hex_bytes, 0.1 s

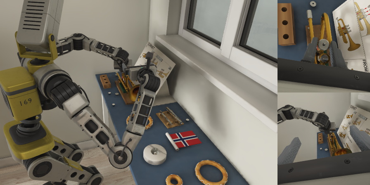R 0 415 933, -26 7 96, 97 -2 26, 110. L -84 626 1309, -1 75 66, 100 0 2, 28. Base. Camera 763, 1 52 86, 100 -2 0

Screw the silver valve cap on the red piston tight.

8008008008008008000008067FE8038936E1724BF0800800800
